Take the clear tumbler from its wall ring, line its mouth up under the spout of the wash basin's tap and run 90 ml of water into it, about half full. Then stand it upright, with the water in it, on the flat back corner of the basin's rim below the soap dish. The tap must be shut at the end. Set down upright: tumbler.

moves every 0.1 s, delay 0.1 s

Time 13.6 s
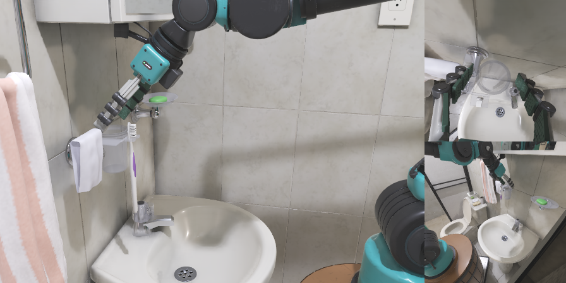C519 R455544423437577513521500598078

R498507500
hold
hold
R500499500500500500478
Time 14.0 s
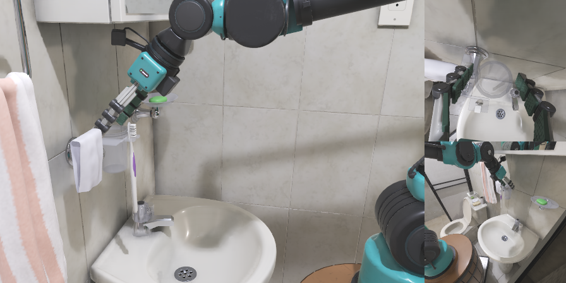C519 R455547423437577513521500598078

hold
hold
hold
R501499500
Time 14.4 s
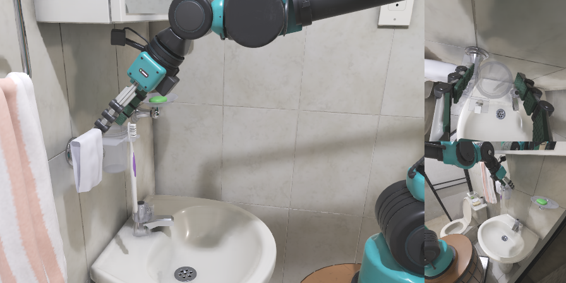C519 R455546423437577513521500598068

hold
hold
hold
hold
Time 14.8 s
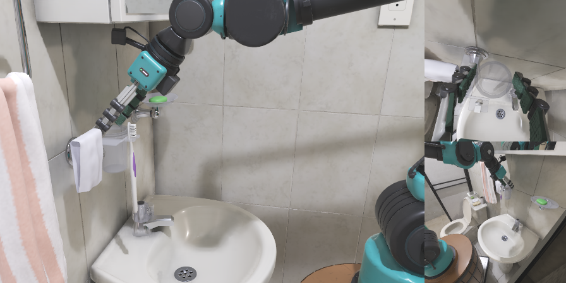C519 R455546423437577513521500598066

hold
R501494499
R502487499500500501500
R504480499501500505500
R506475499502500509500
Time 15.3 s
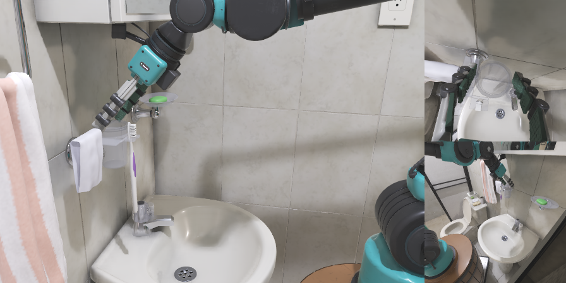C519 R455542423435575514521500598066

R508472498502500511500
R509472498502500511500
R511473498502500510500
R513474498502500510500
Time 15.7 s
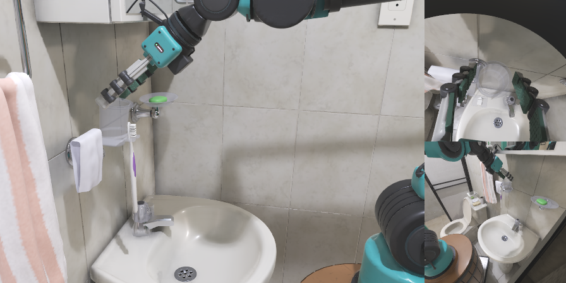C519 R459530422425564516521500598066

R517478503502500508500
R521484510502500506500
R526493519
R529502524500500500500
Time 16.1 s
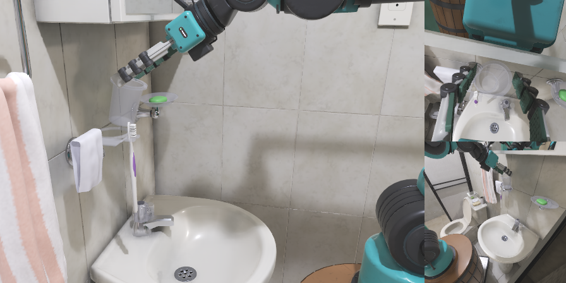C519 R468523427419557517521500598066

R530512523500498497500
R529522520500496494500
R527532516499494491500
R526538512499493489500
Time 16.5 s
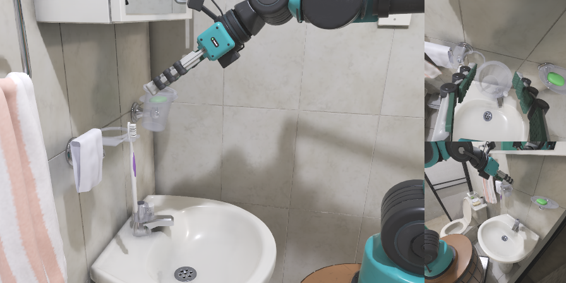C519 R481533436423562511514500599066

R525541510499493488500
R523543510499493487500
R519544509499492489500
R514545507499491492500
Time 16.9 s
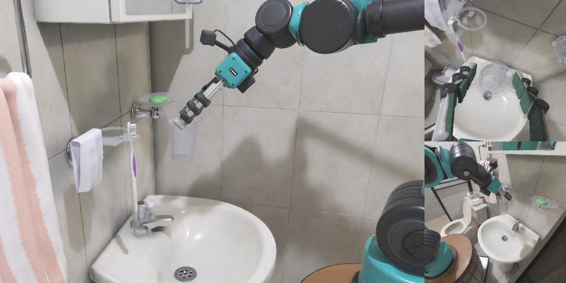C519 R491551440432574502503500600066

R509547506500491494500
R505548505500490496500
R502548504500490498500
R501548503500490498500
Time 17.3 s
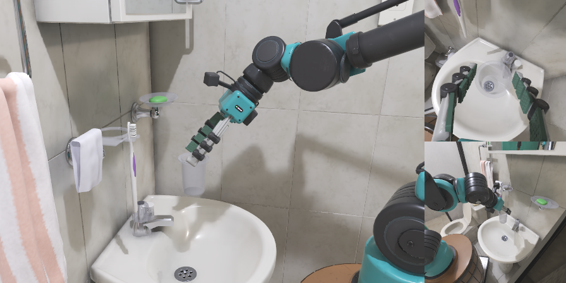C519 R493573442436577492488501599066

R500548503500490498500
R500548503500490498500
R500548504500490498500
R500547503500490498500
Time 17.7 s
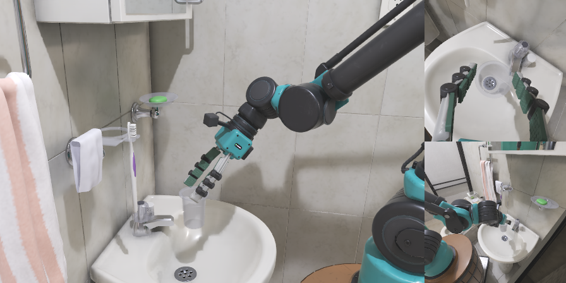C519 R493595444439577482473501596066

R500547503500489498500
R500546503500490498500
R500539502499494498500
R501531501
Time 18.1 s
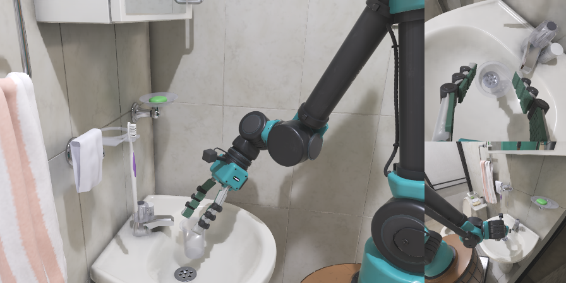C519 R493615445443578474461502592066

R501523500
R500517500
R500512500
R501509500
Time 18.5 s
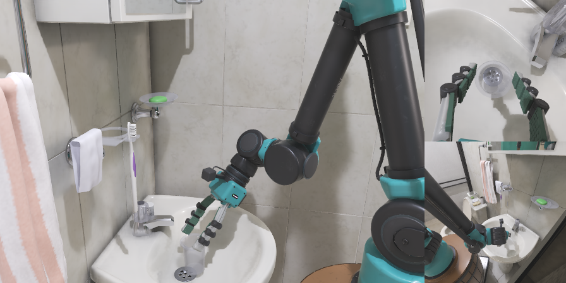C519 R493624445443578474461502592066

R501504500
hold
hold
R501501499501500500516
hold
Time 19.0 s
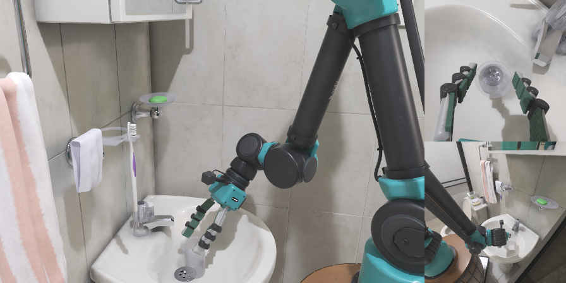C519 R493625445443578474461503592066

hold
R500501500
hold
hold
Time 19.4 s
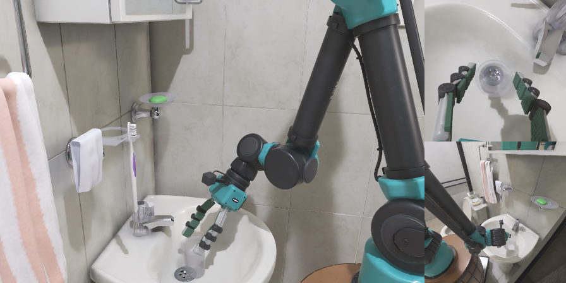C519 R493625445443578474461502592079

R501496499
R500482499
R499468500500501500496
R495467501500505500500
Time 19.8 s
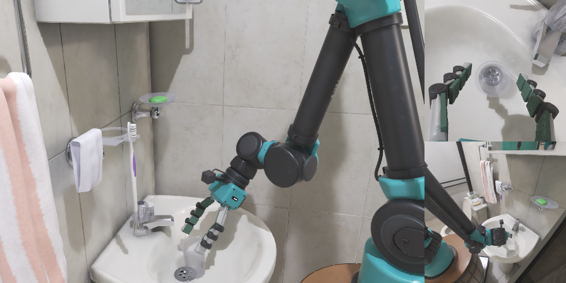C519 R493620445444578474461502592082

R489472502501510500492
R483477503501514499500
R480480504501517499493
R478483505501518500500
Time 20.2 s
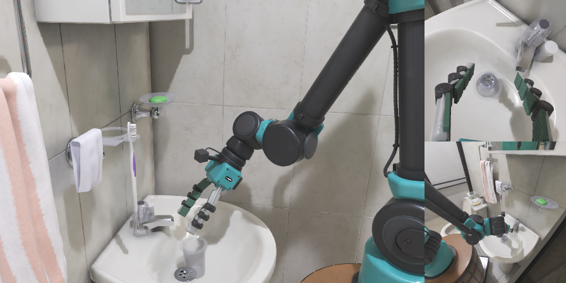C519 R487609447442580484476502597073

R479484504501518500496
R479485504500518500500
R479485504500518499495
R479485504501517499500
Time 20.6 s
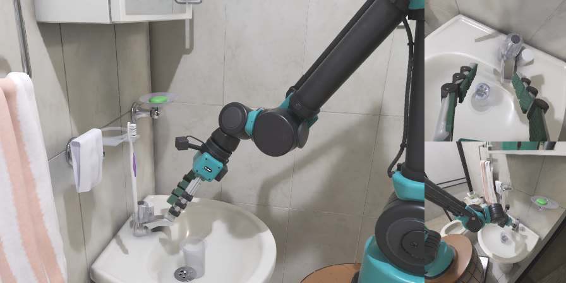C519 R479604448441581498500502600065

R480485504501517500496
R481489504501517500500
R482494504501515500500
R483502504501509500500
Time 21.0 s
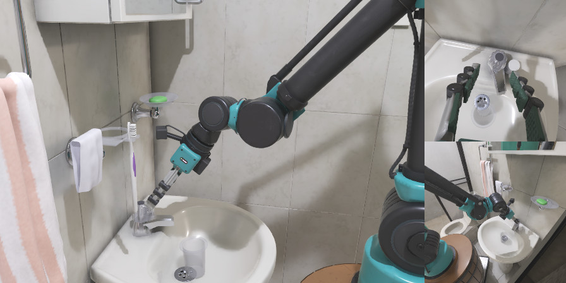C519 R469598451445582516528500596056

R485509504
R487515505
R489516504
R493510502
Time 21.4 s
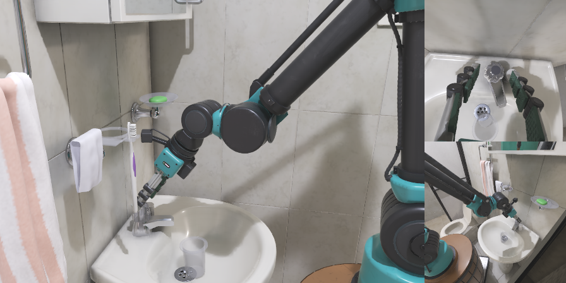C519 R462603453446582519533500594056

hold
hold
hold
hold
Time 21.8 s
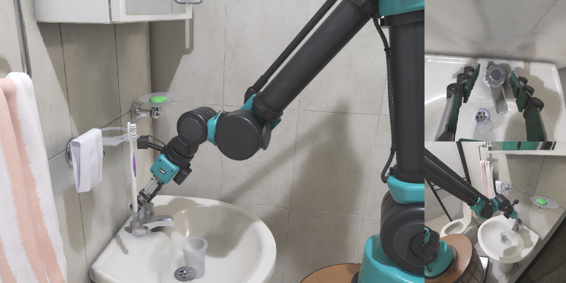C519 R461605453446582519533500594056

hold
hold
R501498500
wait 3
R500499500500500500470
hold
hold
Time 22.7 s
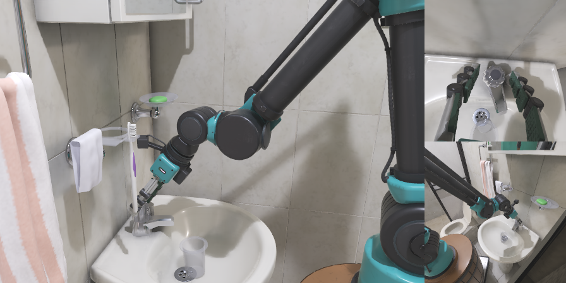C519 R461605453446582519533500594056

hold
hold
hold
hold
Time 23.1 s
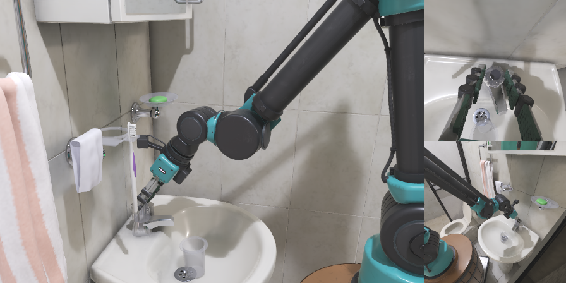C519 R461605453446582519533500594034

hold
hold
hold
R501498499500496500490
R501498500500490500500
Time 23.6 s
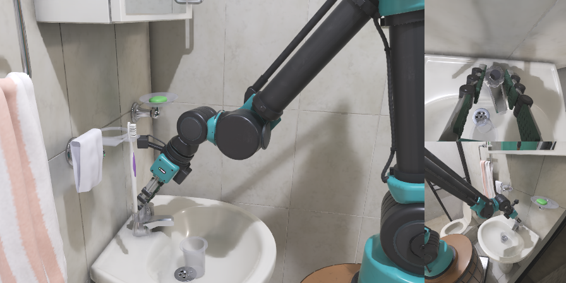C519 R461605453446582518531500595034

R501498500500485500500
R501498500500484500500
R501498500500484500500
R501498500500484500500
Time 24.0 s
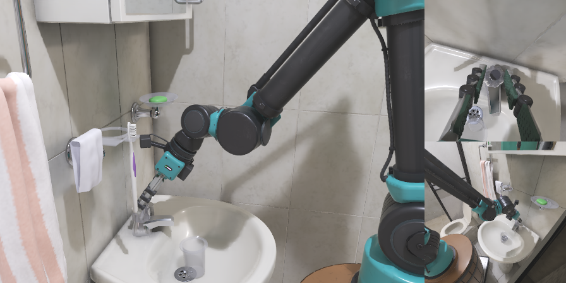C519 R461605454443582505508500600033

R501498500500484500500
R501498500500485500500
R501499500500485500500
R501499500500484500500
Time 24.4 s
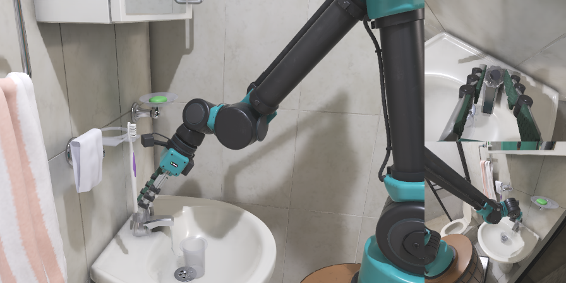C519 R461605454443582491484500599033

R501498500500487500522
hold
hold
hold
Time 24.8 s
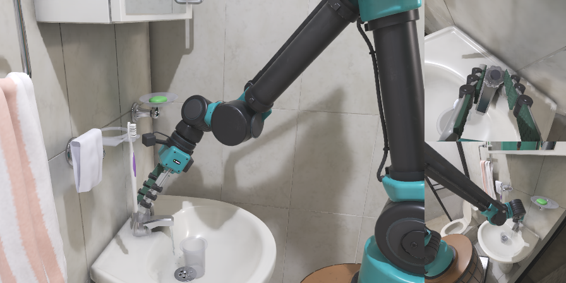C519 R461605454445582485473500596035

hold
hold
hold
hold
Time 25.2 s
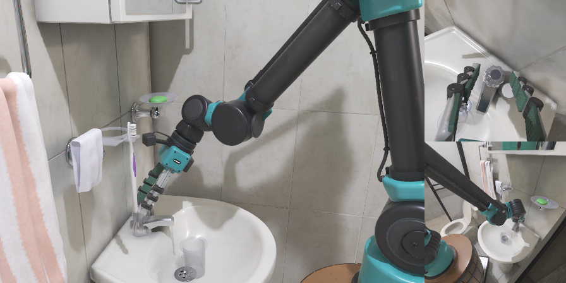C519 R461605454445582485473500596055

hold
hold
R511490501
R522482500500501500512
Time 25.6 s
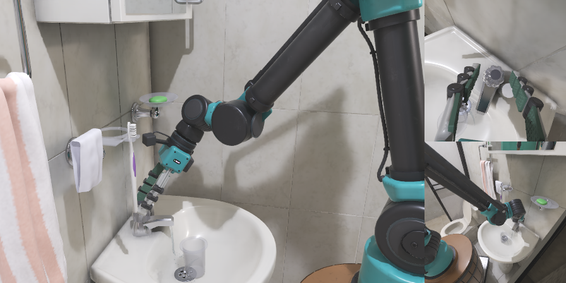C519 R462604454445582485473500596056

R534489494500503499500
R542501488500505499522
R546508484500506499500
R546511484500505498527
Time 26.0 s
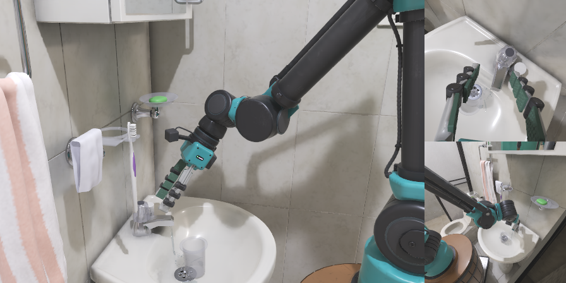C519 R480602450445583488479500598066

R539515486501505498500
R530520489501504498500
R517527493500502499500
R507530497
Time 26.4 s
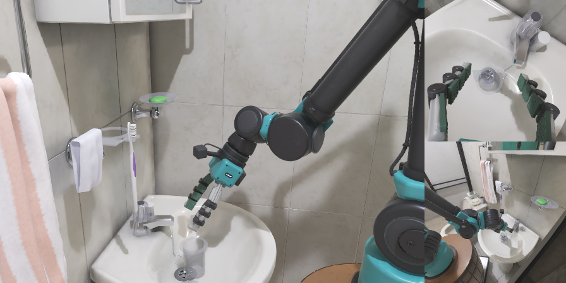C519 R493612445445583492485500599084

R501519499
R500506500
hold
hold
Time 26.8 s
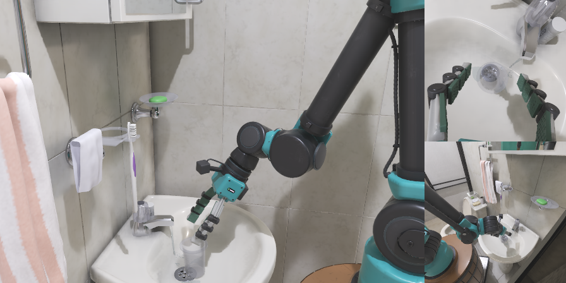C519 R493617445446584492485500599084

R500511499
R500523499
R500523500
R501516500
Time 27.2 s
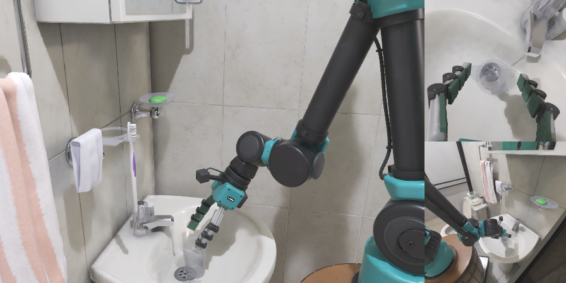C519 R493625445445583492485500599084

R501508499
hold
hold
R500499500500500499470
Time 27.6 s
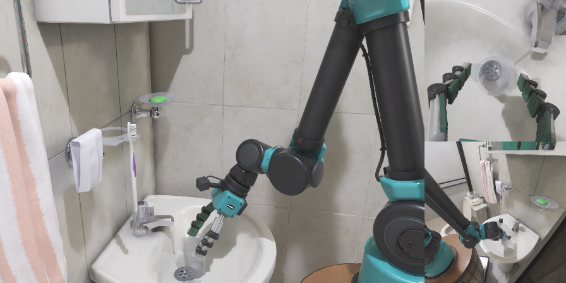C519 R493627445446584492485500599084

hold
hold
hold
hold
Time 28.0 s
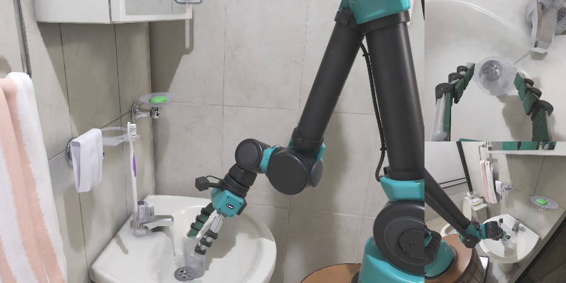C519 R493627445447584492485500599067

hold
hold
hold
hold
